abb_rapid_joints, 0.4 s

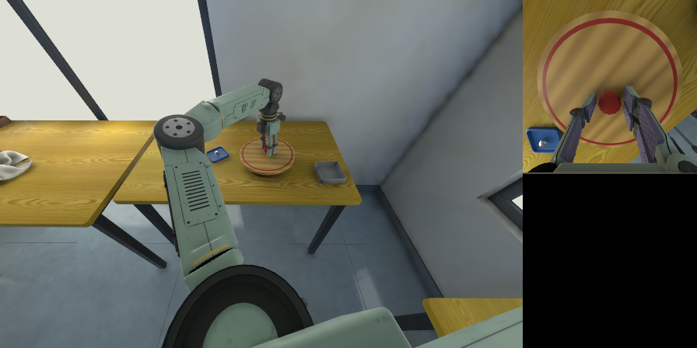R joints -18 103 98 72 76 87 14, 815 -194 89, 0 0 -100, -92 -39 0, 44. Torso joints 593. Base. Camera 233 -19 582, 65 -17 -74, -24 -97 0
MoveAbsJ [-17.6,102.7,97.6,72.2,75.6,86.9,13.9], vmax, fine, tool0;
g_MoveTo 44.1;
Set_torso [593.1];
Set_base [0.0,0.0,0.0];

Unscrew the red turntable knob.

MoveAbsJ [-17.9,100.4,94.4,72.3,78.9,89.0,70.3], vmax, fine, tool0;
Set_base [0.0,0.2,0.0];
